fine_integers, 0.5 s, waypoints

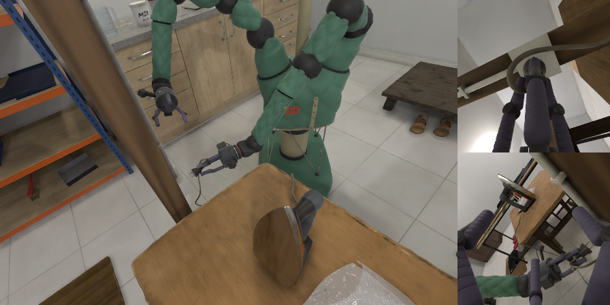R 431 -496 819, 89 46 -7, 42 -86 -29, 102. L 488 -427 601, 50 -86 -7, -8 3 -100, 27. Camera 1012 -160 1227, -69 -18 -70, -12 98 -14
43057,-49566,81921,-19782,-1843,-17167,10195,48802,-42694,60129,-5958,19990,-18939,2692

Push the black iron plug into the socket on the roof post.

43070,-49578,81900,-19781,-1857,-17183,10200,49008,-42727,60125,-5969,19979,-18946,122
